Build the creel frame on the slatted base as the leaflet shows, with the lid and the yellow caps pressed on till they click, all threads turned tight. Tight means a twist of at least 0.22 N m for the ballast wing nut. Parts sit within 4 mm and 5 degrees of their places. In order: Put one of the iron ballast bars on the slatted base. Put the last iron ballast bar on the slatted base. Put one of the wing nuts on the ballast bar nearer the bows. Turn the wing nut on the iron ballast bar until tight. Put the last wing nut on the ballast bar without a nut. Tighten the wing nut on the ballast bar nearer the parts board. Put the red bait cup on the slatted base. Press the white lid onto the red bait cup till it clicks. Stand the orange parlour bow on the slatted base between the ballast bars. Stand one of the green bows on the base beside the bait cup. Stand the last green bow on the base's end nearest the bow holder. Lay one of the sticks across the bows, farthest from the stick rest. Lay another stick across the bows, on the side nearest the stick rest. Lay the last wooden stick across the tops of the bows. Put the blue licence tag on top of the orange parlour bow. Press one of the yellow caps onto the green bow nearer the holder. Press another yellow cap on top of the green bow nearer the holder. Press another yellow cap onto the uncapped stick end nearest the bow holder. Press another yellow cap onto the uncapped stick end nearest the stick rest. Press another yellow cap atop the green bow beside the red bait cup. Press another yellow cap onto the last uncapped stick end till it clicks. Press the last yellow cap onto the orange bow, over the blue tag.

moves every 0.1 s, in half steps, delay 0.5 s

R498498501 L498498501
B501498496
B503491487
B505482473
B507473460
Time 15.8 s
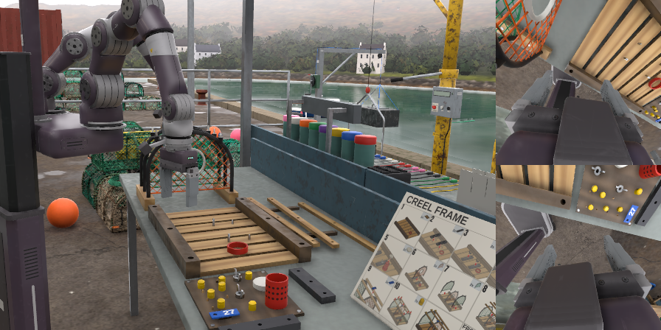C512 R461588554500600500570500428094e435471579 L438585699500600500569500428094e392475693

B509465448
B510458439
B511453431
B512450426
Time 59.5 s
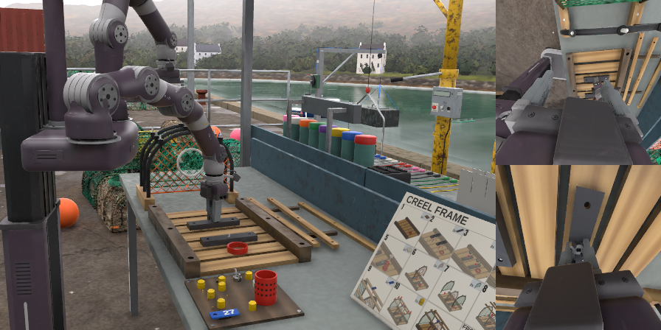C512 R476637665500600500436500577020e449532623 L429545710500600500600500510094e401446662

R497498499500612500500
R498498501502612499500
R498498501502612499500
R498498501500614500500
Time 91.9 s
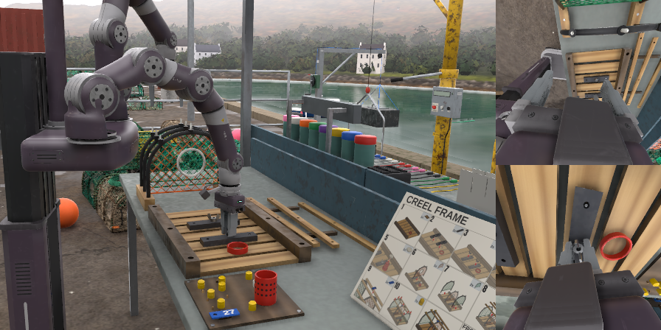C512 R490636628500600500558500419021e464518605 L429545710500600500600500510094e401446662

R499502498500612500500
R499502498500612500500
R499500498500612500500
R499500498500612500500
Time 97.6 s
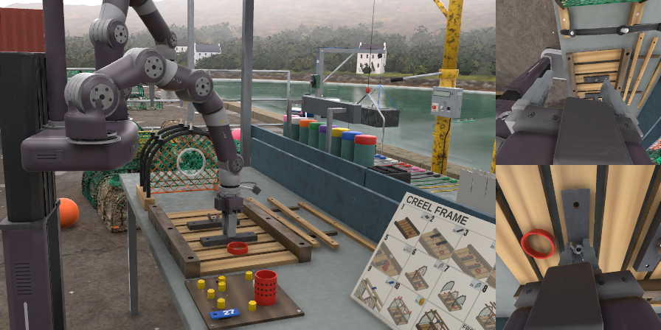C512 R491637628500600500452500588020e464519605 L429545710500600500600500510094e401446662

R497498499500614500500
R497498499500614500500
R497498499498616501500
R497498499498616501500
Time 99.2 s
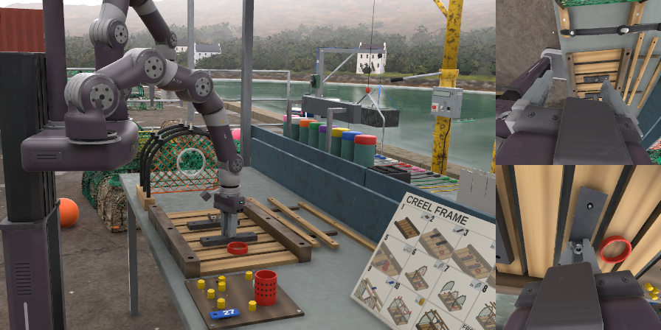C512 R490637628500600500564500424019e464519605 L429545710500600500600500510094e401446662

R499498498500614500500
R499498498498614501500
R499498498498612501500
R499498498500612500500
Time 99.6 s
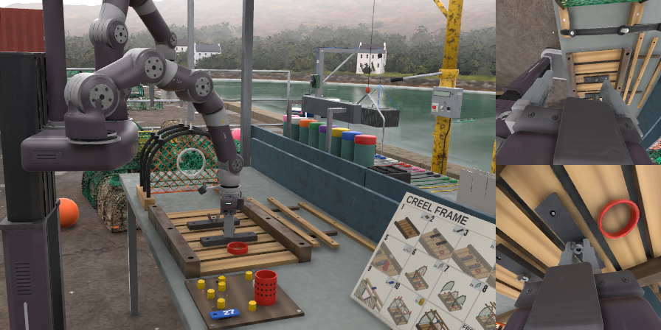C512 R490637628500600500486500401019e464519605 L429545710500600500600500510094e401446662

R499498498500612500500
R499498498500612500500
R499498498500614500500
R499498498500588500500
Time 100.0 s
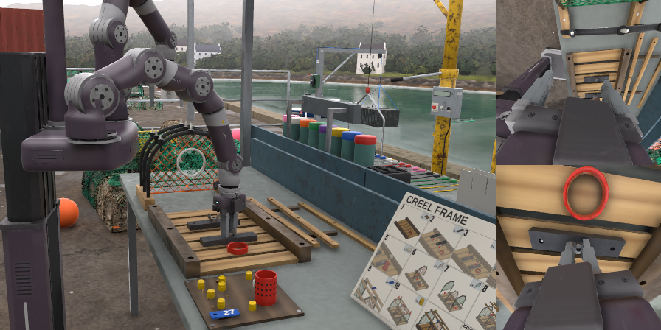C512 R490637628500600500416500445019e464519605 L429545710500600500600500510094e401446662

R497498499500544500500
hold
hold
hold
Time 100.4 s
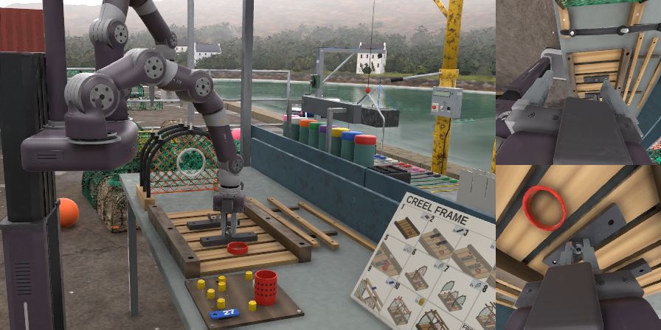C512 R490637628500600501403500525019e464519605 L429545710500600500600500510094e401446662

hold
R497498499500500500534
hold
hold
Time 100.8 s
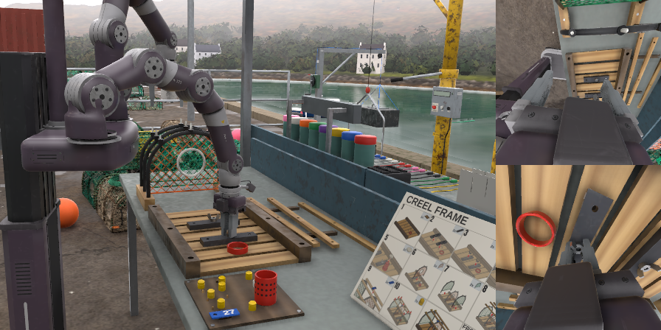C512 R490637628500600501421500561019e464519605 L429545710500600500600500510094e401446662

hold
R499498498500492500500
R501498497500452500500
R499498496500412500500
R499498496500392500500
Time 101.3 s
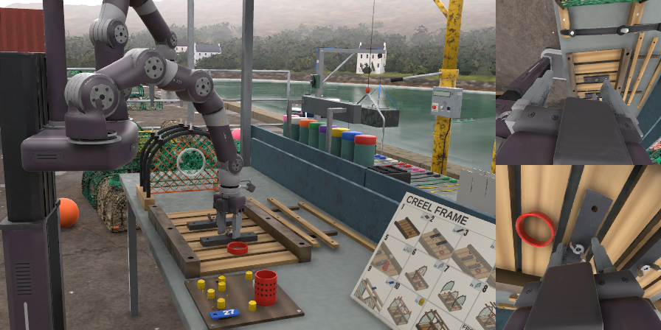C512 R490637628500600500421500561053e464519606 L429545710500600500600500510094e401446662

R499498498500388500500
R499498498502386499500
R497498499503386501500
R497498499500386500500
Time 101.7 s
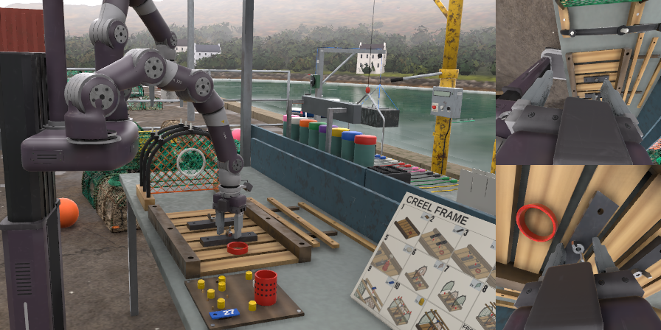C512 R491637628500600500409500541053e464519606 L429545710500600500600500510094e401446662

R499498498500386500500
R499498498500388500500
R499498498500388500500
R497498499500388500500
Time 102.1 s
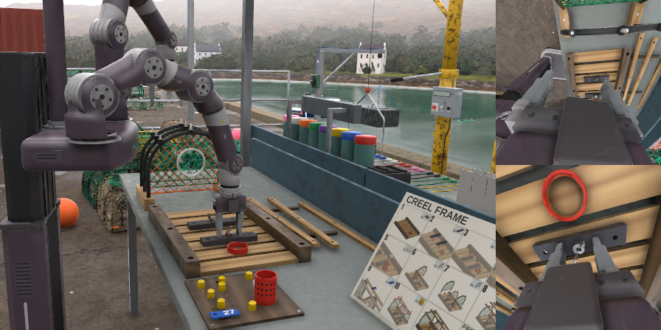C512 R490637628500600501408500460053e464519605 L429545710500600500600500510094e401446662

R497498499502388499500
R499498498502388499500
R499498498500388500500
R499498498500386500500
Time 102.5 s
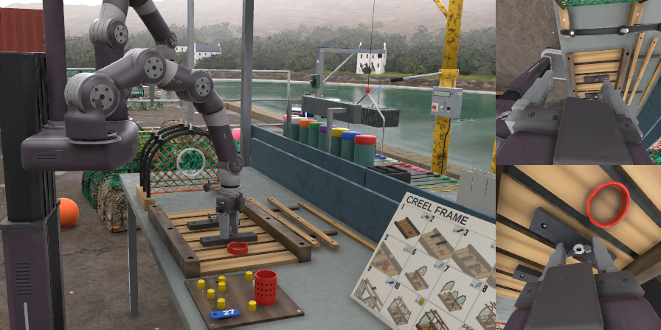C512 R491637628500600500469500405053e464519605 L429545710500600500600500510094e401446662

R497500499500386500500
R499500496500386500500
R499498496500386500500
R499498498500388500500
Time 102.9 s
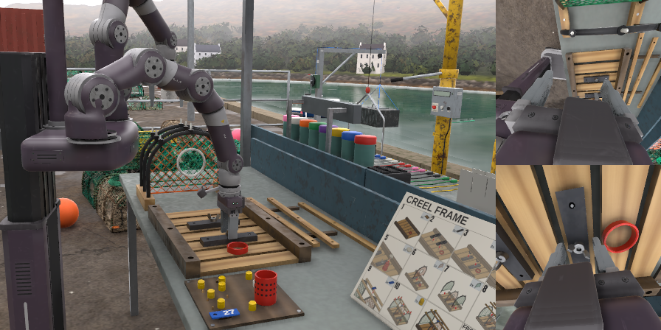C512 R491637628500600501549501413053e464519605 L429545710500600500600500510094e401446662

R497498499502388499500
R497498499502386499500
R499498498500388500500
R499498498500388500500
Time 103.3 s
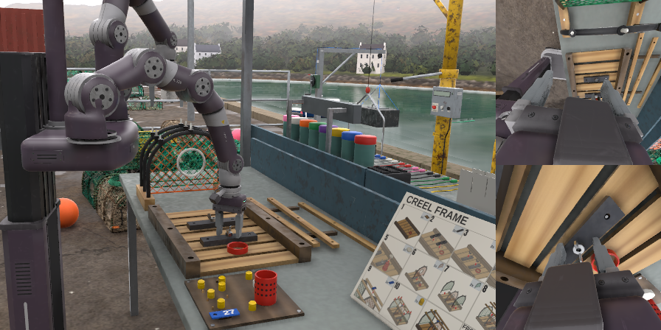C512 R491637628500600500598500479053e464519605 L429545710500600500600500510094e401446662

R499498498502388499500
R499498498502386499500
R497498499502386499500
R497498499500386500500
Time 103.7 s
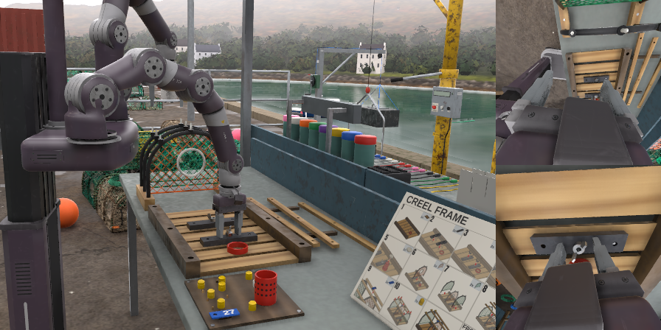C512 R490637628500600500581500559053e464519605 L429545710500600500600500510094e401446662

R499498498500394500460
R499498498502434499460
R499498498502478499460
R499498498500496500480
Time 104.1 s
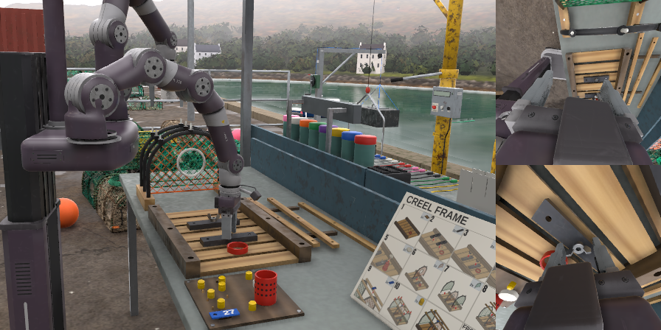C512 R491637628500600500511500599053e464519605 L429545710500600500600500510094e401446662

R499498498500508500500
R497498499500548500500
R497498499500590500500
R497498499500608500500
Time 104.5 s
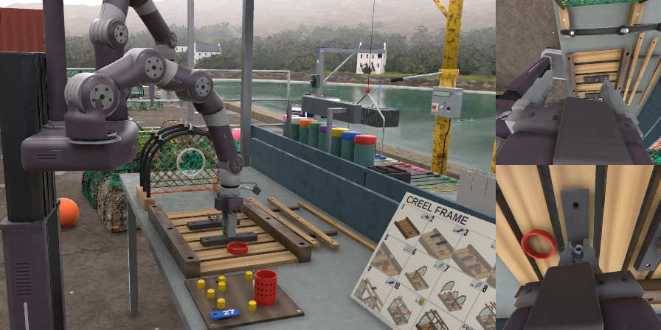C512 R490637628500600500452499588020e464519605 L429545710500600500600500510094e401446662

R497498499500612500500
R497498499500614500500
R497498499498614501500
R497498499498614501500
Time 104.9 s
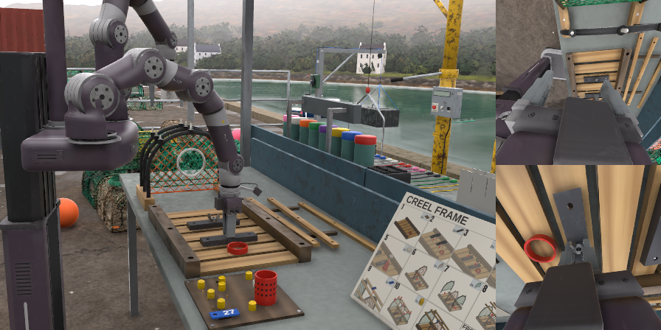C512 R491637628500600500473500596020e464519605 L429545710500600500600500510094e401446662

R497498499500612500500
R497498499500612500500
R497498499500612500500
R499498498500614500500
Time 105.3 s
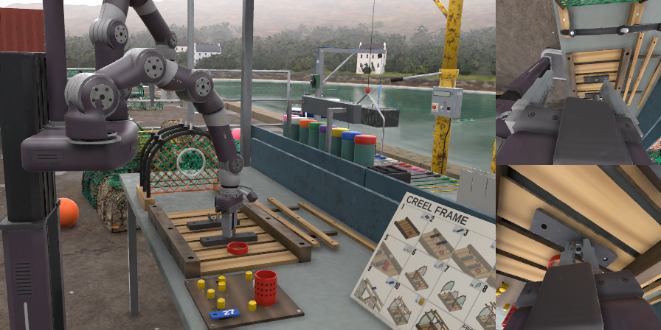C512 R491637628500600501554499584020e464519605 L429545710500600500600500510094e401446662

R499498498500614500500
R499498498500612500500
R500498500500614500500
R500498500500614500500
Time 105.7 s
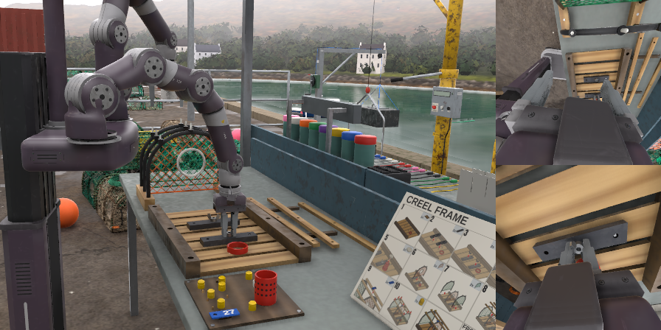C512 R490637628500600500598500518020e464519605 L429545710500600500600500510094e401446662

R499498498500612500500
R499498498500614500500
R499498498500614500500
R499498498500612500500
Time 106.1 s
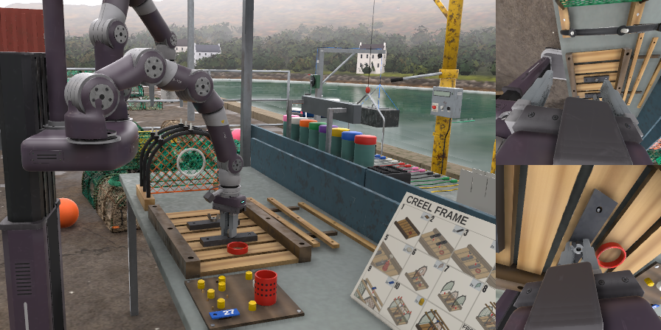C512 R490637628500600500579500438020e464519605 L429545710500600500600500510094e401446662

R499498498500614500500
R499498498498614501500
R499498498498612501500
R499498498500612500500
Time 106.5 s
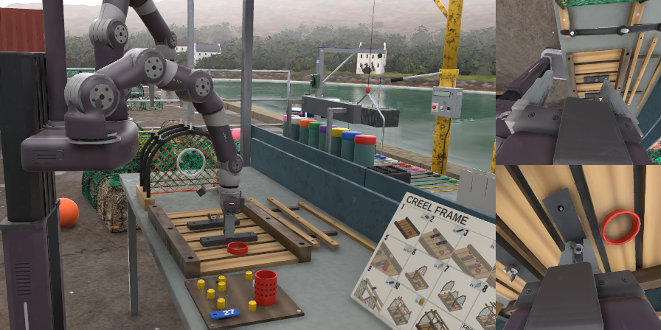C512 R490637628500600500507500400020e464519605 L429545710500600500600500510094e401446662

R499498498500612500500
R499498498500614500500
R499498498500614500500
R499498498500614500500
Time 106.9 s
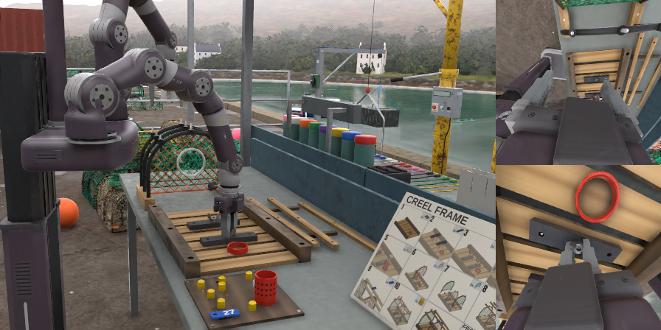C512 R490637628500600500430500428020e464519605 L429545710500600500600500510094e401446662

R499498498500604500500
R499498498500566500500
R499498498500524500500
hold
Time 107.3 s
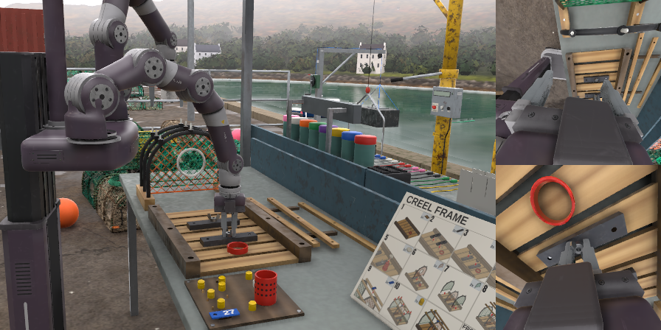C512 R490637628500600500400500504020e464519605 L429545710500600500600500510094e401446662

hold
R499498498500500500534
hold
hold
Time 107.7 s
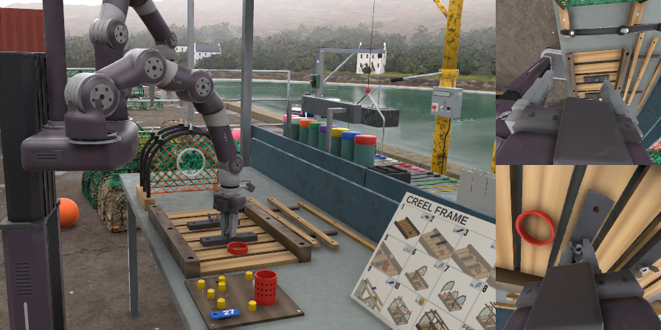C512 R490637628500600501420500560020e464519605 L429545710500600500600500510094e401446662

hold
R497498499500492500500
R497498499500454500500
R497496499500412500500
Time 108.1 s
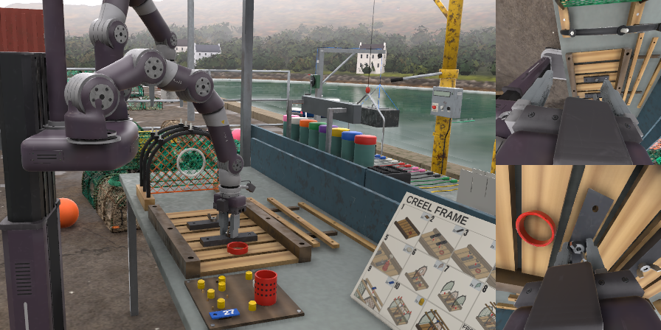C512 R491637628500600501420500560046e464519605 L429545710500600500600500510094e401446662

R497496497500392500500
R499498496500388500500
R499500498502386499500
R499498498502388499500
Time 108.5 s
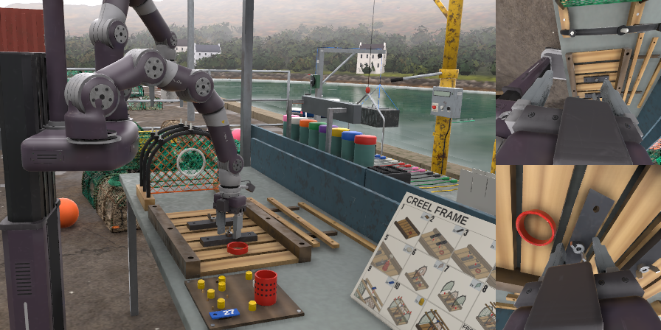C512 R491637628500600500417500555054e464519605 L429545710500600500600500510094e401446662

R499498498500388500500
R497498499500388500500
R497498499500388500500
R499498498500386500500
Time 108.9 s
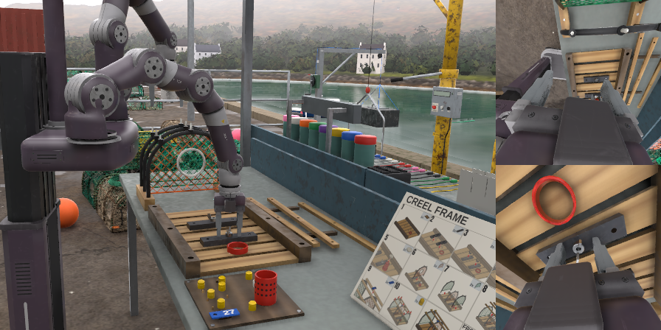C512 R490637628500600500402500479054e464519606 L429545710500600500600500510094e401446662

R499498498501386502500
R499498498501388502500
R499498498502386499500
R497498497502386499500
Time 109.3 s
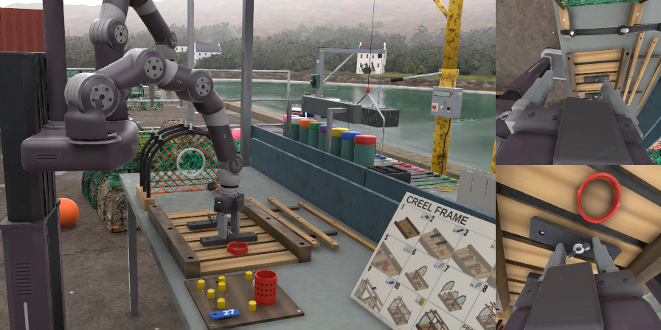C512 R490637628500600500449500414054e464519606 L429545710500600500600500510094e401446662

R497498497500386500500
R499500498500388500500
R499500498500388500500
R497498499502388499500
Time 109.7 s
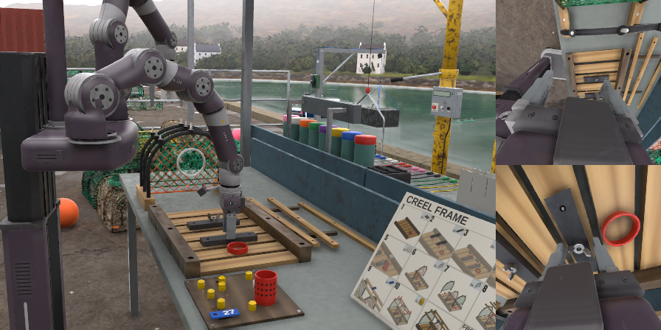C512 R491637628500600500530500405054e464519605 L429545710500600500600500510094e401446662

R497498499502388499500
R499498498500388500500
R499498498500386500500
R499498498502388499500
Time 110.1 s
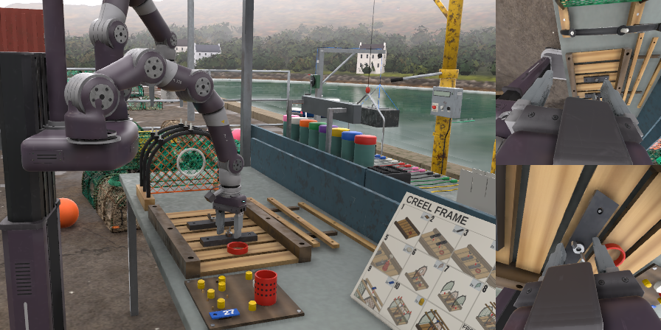C512 R490637628499600500591501459054e464519605 L429545710500600500600500510094e401446662

R499498498502388499500
R499498498502388499500
R497498499502388499500
R497498499502388499500
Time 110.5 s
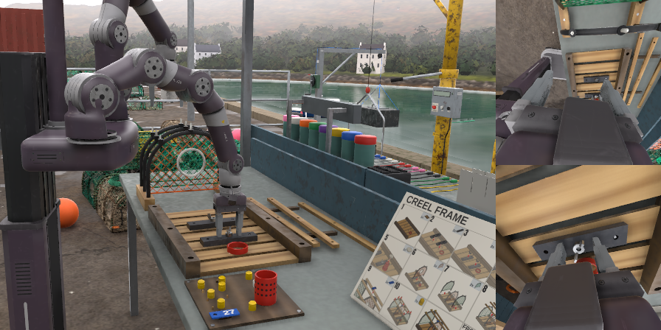C512 R490637628499600500592501540054e464519605 L429545710500600500600500510094e401446662

R499498498499386498500
R499498498499396498460
R499498498502434499460
R499498498503476501460
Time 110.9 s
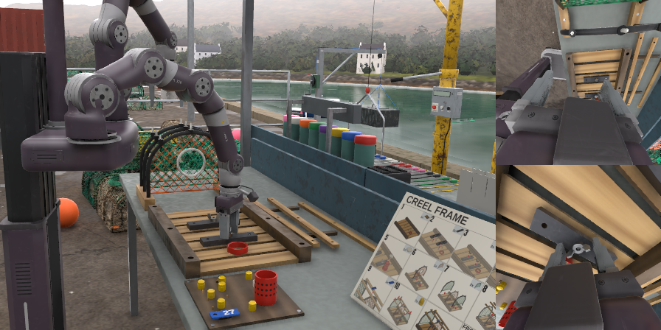C512 R490637628499600500532500595054e464519605 L429545710500600500600500510094e401446662

R497498499500496500490
R497498499500508500490
R497498499500548500490
R497498499500590500500
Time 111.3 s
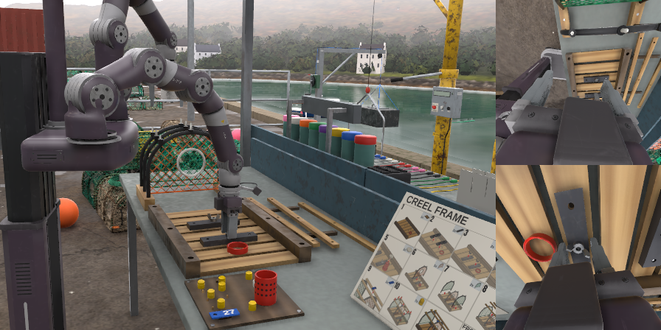C512 R490637628500600500456500590032e464519605 L429545710500600500600500510094e401446662

R497498499500610500500
R497498499500614500500
R497498499500614500500
R497498499498614501500
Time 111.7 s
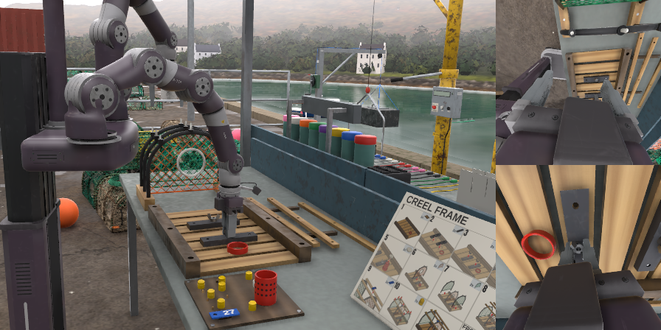C512 R490637628500600500457500591020e464519605 L429545710500600500600500510094e401446662

R497498499498614501500
R497498499500614500500
R497498499500614500500
R497498499500614500500
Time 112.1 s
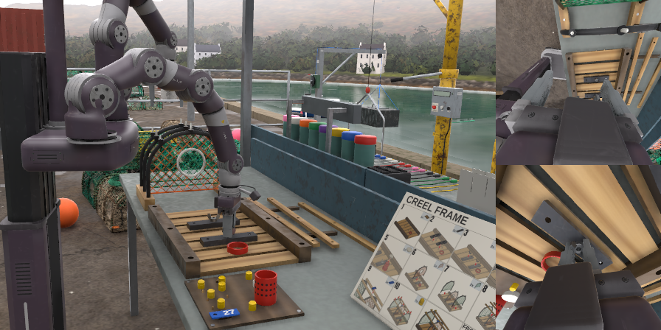C512 R490637628500600501534499594020e464519605 L429545710500600500600500510094e401446662

R497498499500614500500
R497498499500614500500
R497498499500614500500
R499498498500614500500
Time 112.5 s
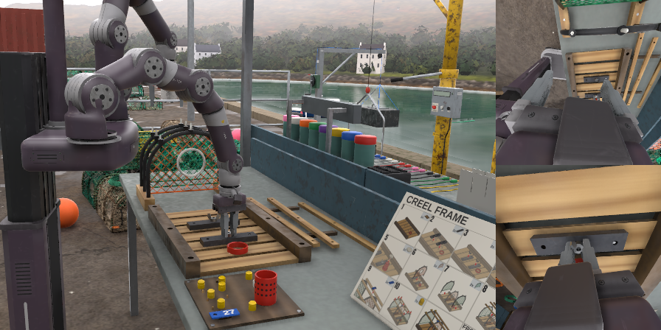C512 R490637628500600500593500537020e464519605 L429545710500600500600500510094e401446662

R499498498500612500500
R499498498500612500500
R497498499500612500500
R497498499500614500500
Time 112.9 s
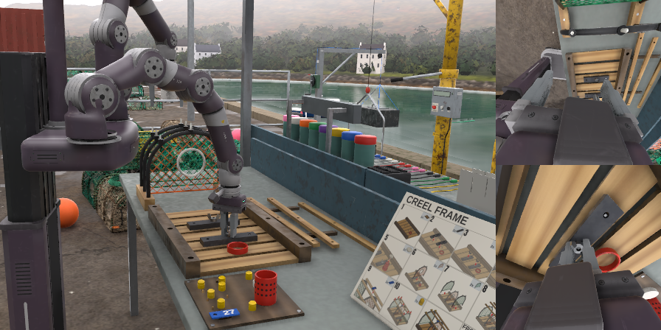C512 R490637628500600500590500455020e464519605 L429545710500600500600500510094e401446662

R497498499500614500500
R497498499500614500500
R499498498500612500500
R499498498501614502500
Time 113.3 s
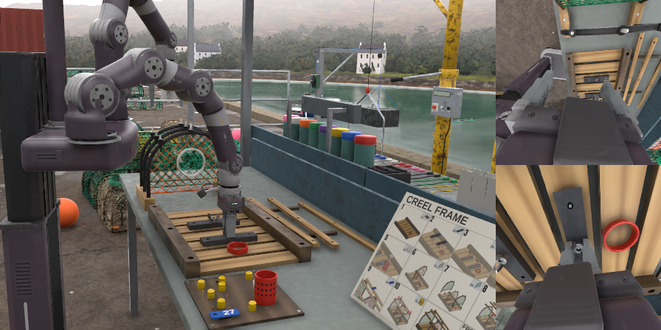C512 R490637628500600500527500404020e464519605 L429545710500600500600500510094e401446662

R499498498501614502500
R499498498498612501500
R499498498498612501500
R497498499500614500500
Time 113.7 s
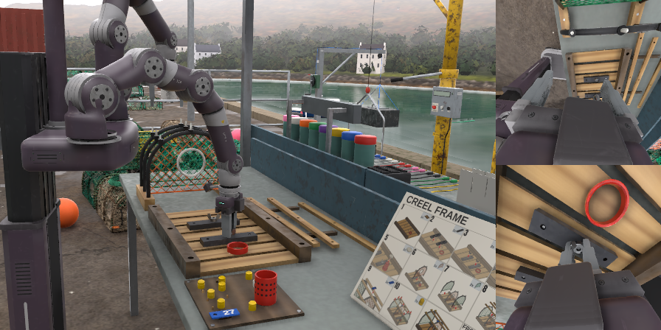C512 R490637628500600500447501415020e464519605 L429545710500600500600500510094e401446662

R497498499500614500500
R497498499500606500500
R497498499500566500500
R499498498500524500500
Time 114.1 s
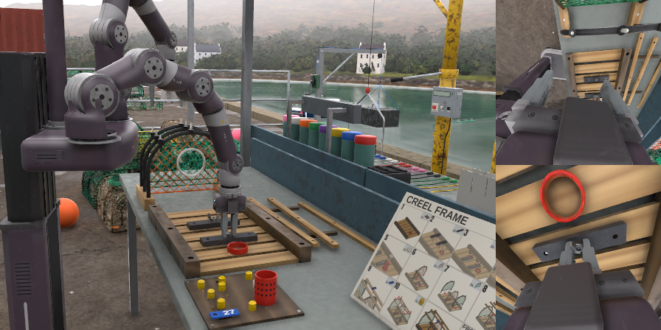C512 R490637628500600500401500483020e464519605 L429545710500600500600500510094e401446662

hold
hold
R499498498500500500534
hold
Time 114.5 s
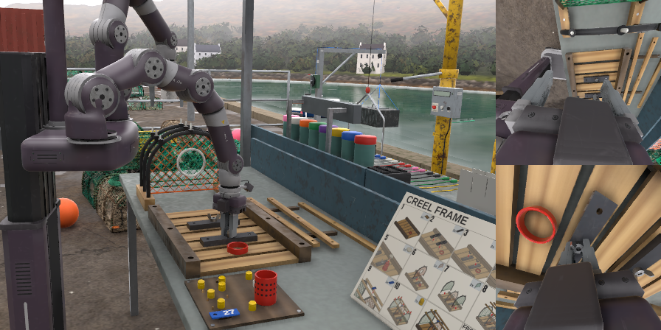C512 R490637628500600500418500557019e464519605 L429545710500600500600500510094e401446662

hold
R497498499
R497498499500476500500
R497496499500434500500
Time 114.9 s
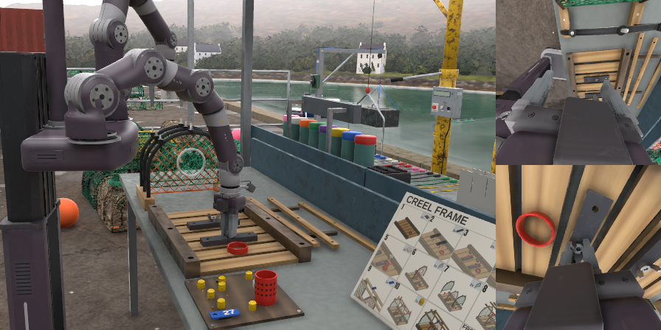C512 R490637628500600500421500561020e464519605 L429545710500600500600500510094e401446662

R497496499500404500500
R499498498502394499500
R499498498502394499500
R499498496500394500500
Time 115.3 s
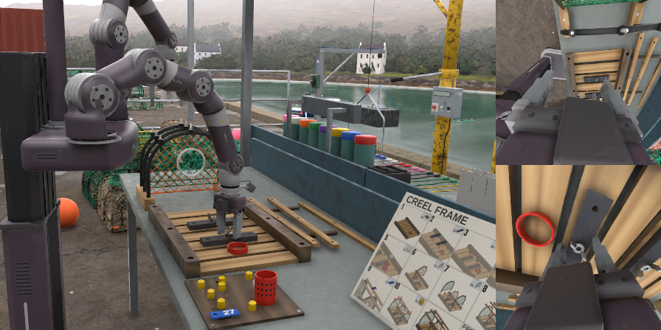C512 R490637628500600500419500559053e464519605 L429545710500600500600500510094e401446662

R497498499500392500500
R497498499500392500500
R499498498502394499500
R499498498502394499500
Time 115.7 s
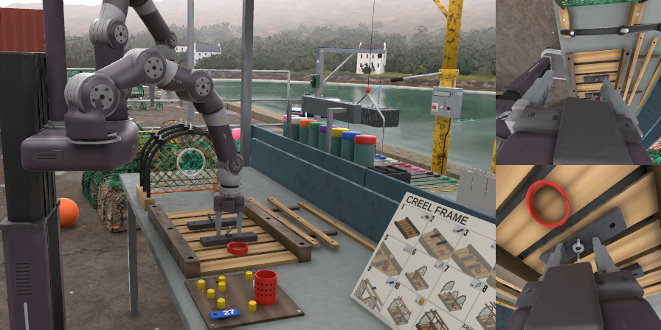C512 R490637628500600500400500494053e464519606 L429545710500600500600500510094e401446662

R499498498500392500500
R499500498500392500500
R499500498500394500500
R497498497500392500500
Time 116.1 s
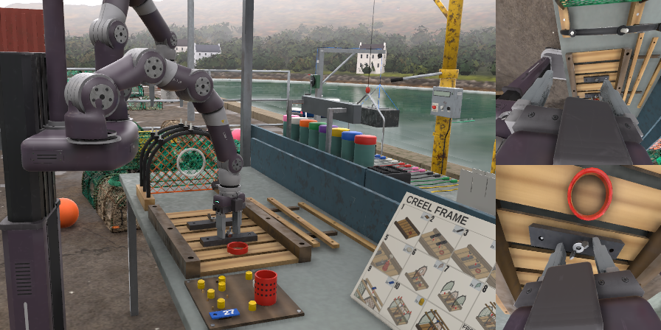C512 R490637628500600500435500424053e464519606 L429545710500600500600500510094e401446662

R497498497500414500460
R499498498500458500460
R499498498500490500460
R500496500500500500480
